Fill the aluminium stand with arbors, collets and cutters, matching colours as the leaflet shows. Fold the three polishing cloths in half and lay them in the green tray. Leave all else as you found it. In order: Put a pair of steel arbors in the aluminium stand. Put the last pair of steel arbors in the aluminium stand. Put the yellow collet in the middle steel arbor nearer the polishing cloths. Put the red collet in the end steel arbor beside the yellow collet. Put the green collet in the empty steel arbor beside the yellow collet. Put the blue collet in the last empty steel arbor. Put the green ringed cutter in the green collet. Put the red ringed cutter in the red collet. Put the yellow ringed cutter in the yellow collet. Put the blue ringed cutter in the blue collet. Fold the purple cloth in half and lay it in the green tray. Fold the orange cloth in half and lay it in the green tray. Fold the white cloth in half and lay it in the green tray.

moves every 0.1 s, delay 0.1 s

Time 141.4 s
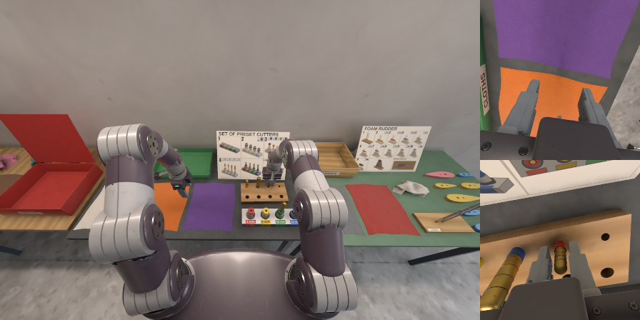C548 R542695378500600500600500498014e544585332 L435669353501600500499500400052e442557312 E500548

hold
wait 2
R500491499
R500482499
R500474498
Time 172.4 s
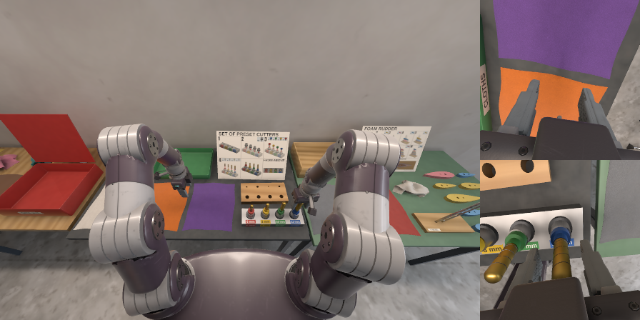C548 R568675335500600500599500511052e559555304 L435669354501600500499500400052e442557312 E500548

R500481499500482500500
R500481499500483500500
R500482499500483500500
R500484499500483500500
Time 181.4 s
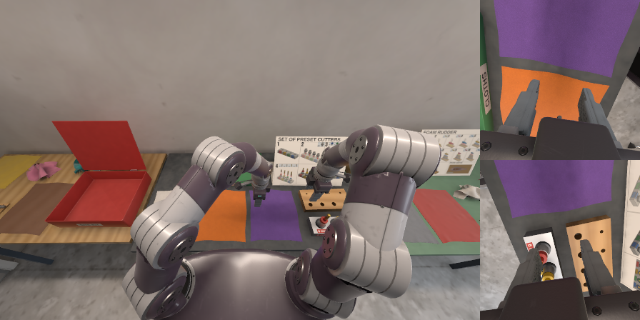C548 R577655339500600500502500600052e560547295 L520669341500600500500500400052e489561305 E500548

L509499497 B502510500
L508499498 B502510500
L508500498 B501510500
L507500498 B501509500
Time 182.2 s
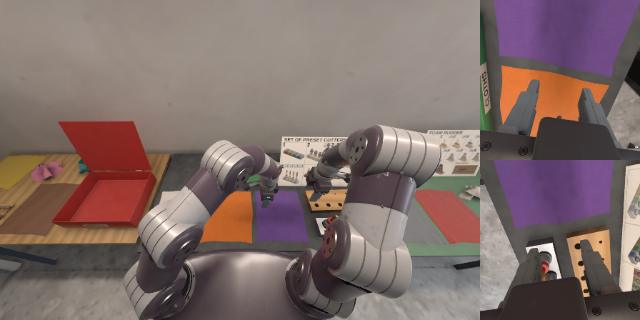C548 R577655339500600500502500600052e559547295 L527669340500600500500500400052e493564304 E500548

L504500498 B501505500
L503499498 B501505500
L503499499 B500504500
L502499499 B500504500
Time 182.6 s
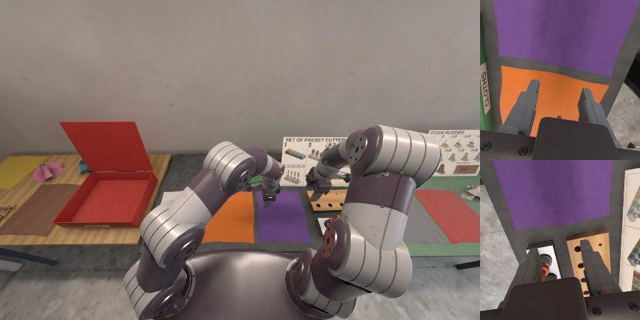C548 R576655339500600500502500600052e559547295 L529669339500600500500500400052e493564304 E500548

L502499498
L501499498 B501502500
L501499499
B500501500
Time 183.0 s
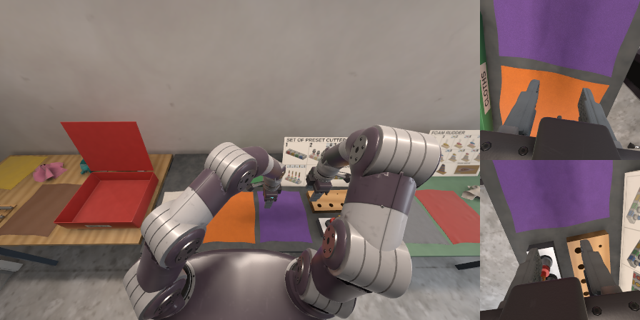C548 R576655339500600500502500600052e559547295 L530669339500600500500500400052e494565304 E500548

hold
hold
hold
hold
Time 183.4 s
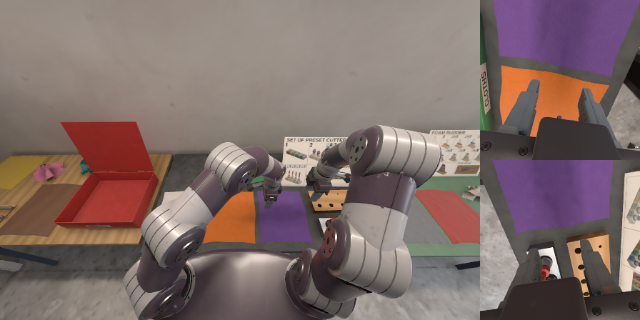C548 R576655339500600500502500600052e559547295 L530669339500600500500500400052e494565304 E500548

R499499499
hold
hold
R499509499 L500506499
R500520499 L501514499
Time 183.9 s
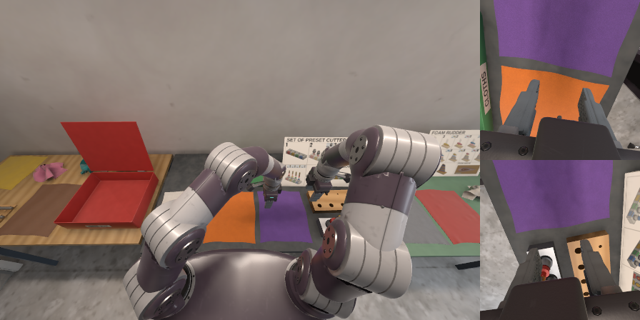C548 R576655339500600500502500600052e559547295 L530669339501600500500500400052e494565304 E500548

R500529499 L502521500
R500534499 L503524501
R500537499 L502526500
R500538499 L502527499
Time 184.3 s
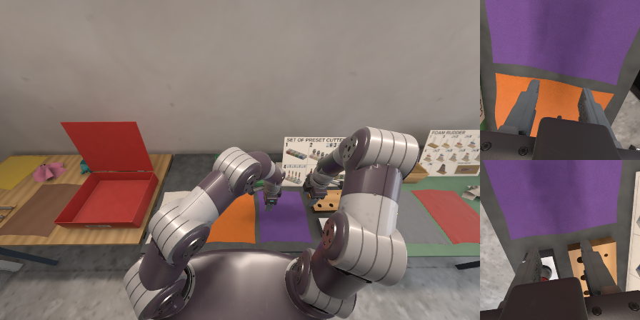C548 R577669339499600499502501600052e562553302 L532679340500600500500500400052e497571306 E500548

R500538499501499499500 L502526499
R500537499 L503526500
R500537499 L503526500
R500538499 L503527500
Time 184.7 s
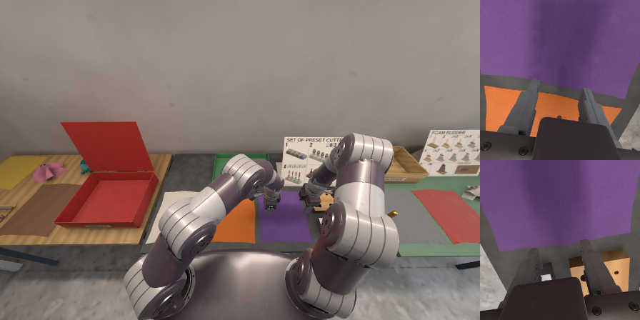C548 R577686339500600499501501600052e565563311 L533691340500600500500500400052e501579309 E500548

R500538499 L503526500
R500536499 L502525500
R500528499 L501519500
R500518499 L501512499
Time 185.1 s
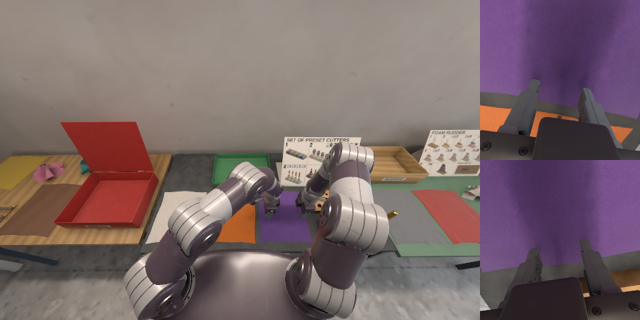C548 R577702339500600499501501600052e568577318 L535702340500600500500500400052e503589311 E500548

R499508499 L500506499
hold
R499499499
hold
hold
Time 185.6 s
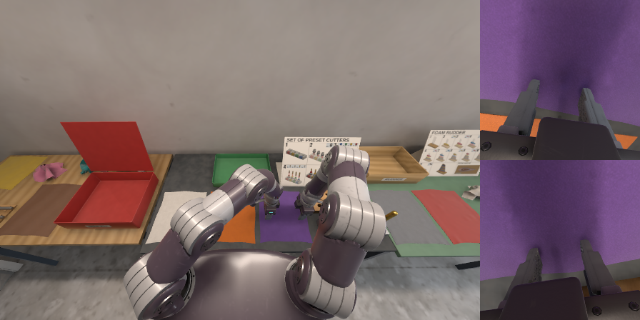C548 R578705339500600500501500600052e569581320 L535704341500600500500500400052e504592312 E500548

hold
hold
L498498499
hold
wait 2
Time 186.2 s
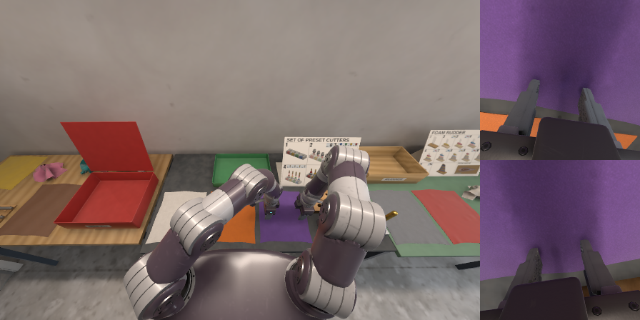C548 R578705339500600500501500600052e569581320 L535704341500600500500500400052e504592312 E500548

R499500500 L499500499
R499501500 L499502499
R499503499 L499504499
R499504499 L499504499
R499504499 L499504499
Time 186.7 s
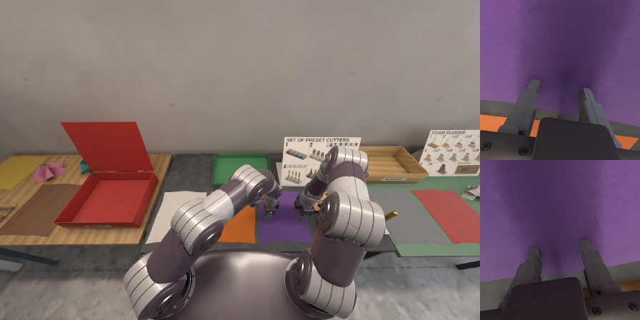C548 R578707339500600500501500600052e569582320 L535706341500600500500500400052e504593312 E500548

R499503499 L499504499
R499503499 L499503499
R499503499 L499503499
R499503499 L499504499
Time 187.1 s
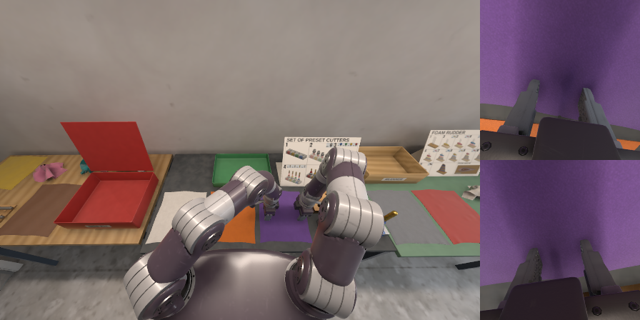C548 R578708339500600500501500600052e570584321 L535707341500600500500500400052e505594312 E500548

R499499499 L499499499
hold
hold
hold
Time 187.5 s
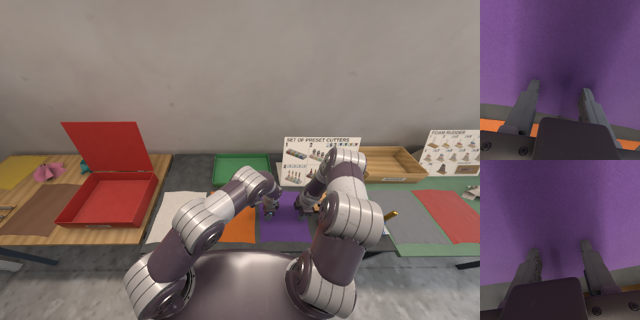C548 R578708339500600500501500600052e570584321 L535707340500600500500500400052e505594312 E500548

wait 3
R499500499 L499501499
R499501499
hold
L500502499
hold
hold
R499502499500500500492 L499501499500500500492
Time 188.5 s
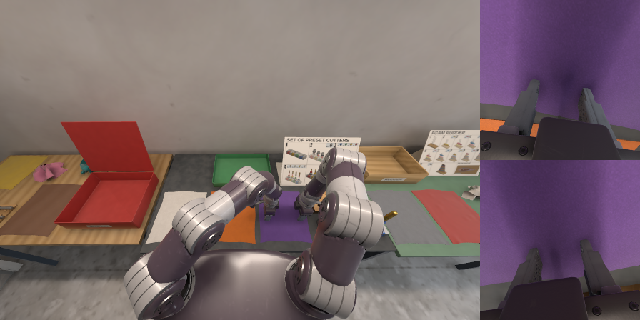C548 R578708339500600500501500600052e570584322 L535707341500600500500500400052e505595313 E500548

hold
R499501500501500500492 L500502500
L500502500500500500492
R499501500500500500492
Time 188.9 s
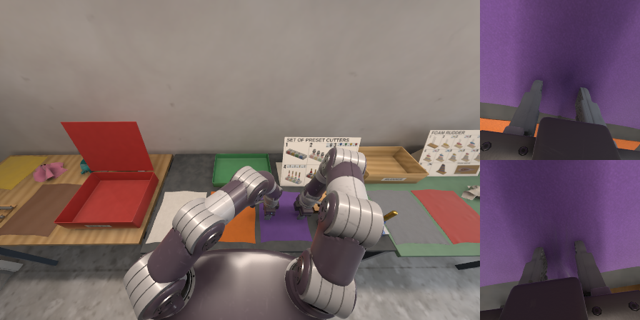C548 R578708339500600500500500600038e570584322 L535707341500600500500500400045e505595313 E500548

L499502499500500500492
R499502501501500500492
L499502499500500499492
R499501500500500500492
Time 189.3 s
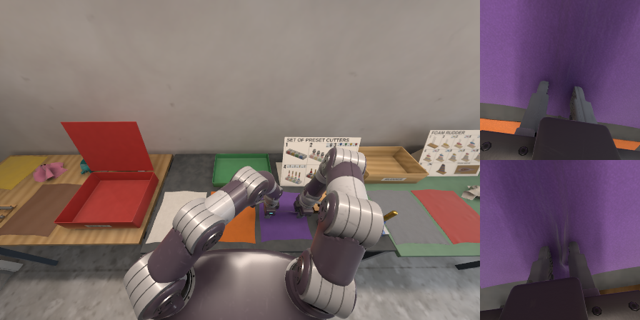C548 R578708339500600500500500600024e570584322 L535707341500600500500500400030e505595313 E500548

L499502499500500500492
R500501501501500500493
L499502499500500500493
R499501500501500500497
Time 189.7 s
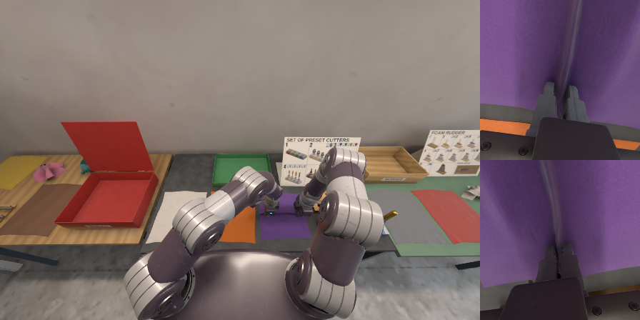C548 R578708339500600500500500600009e570584322 L535707341500600500500500400016e505595313 E500548

L498502499500500500496
R499501499500500500497
L498502499500500500497
R499502499
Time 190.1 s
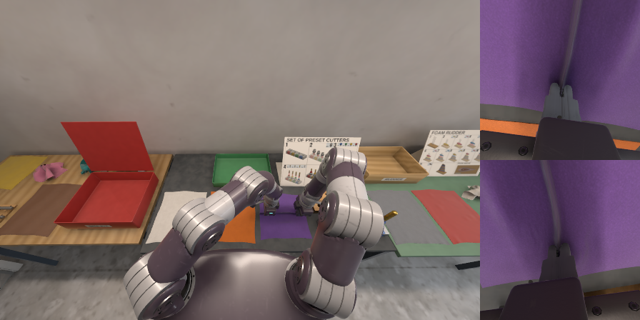C548 R578708340500600500500500600003e570584322 L535707341500600500500500400003e505595313 E500548

hold
hold
R499501499
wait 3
R499502499
hold
R499501499
L498503499
hold
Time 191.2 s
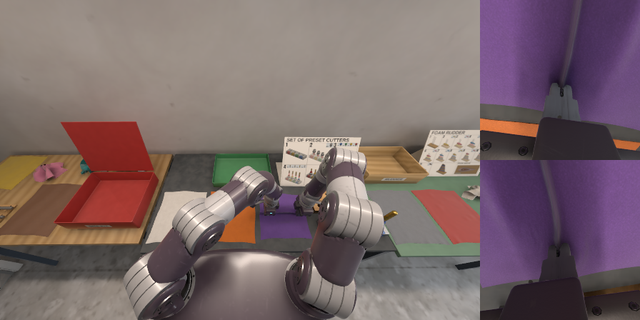C548 R578708340500600500500500600003e570584322 L535707341500600500500500400002e505595313 E500548

R499502499 L498502499
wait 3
R499497499 L498497499
R499491499 L498491499
R499484499 L499484499
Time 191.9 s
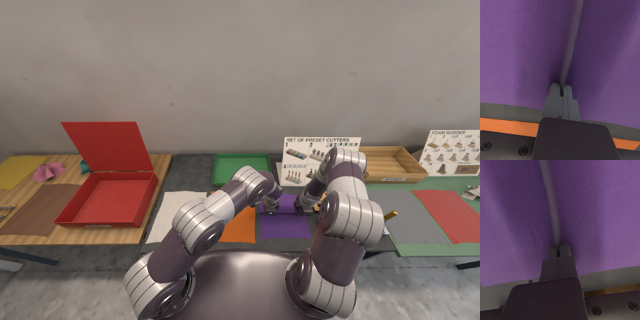C548 R577708339500600500500500600003e570583321 L535706341500600500500500400002e505594312 E500548

R499479498 L499479498
R499478498 L499478498
R499478499 L499479499
R500478500 L499479500
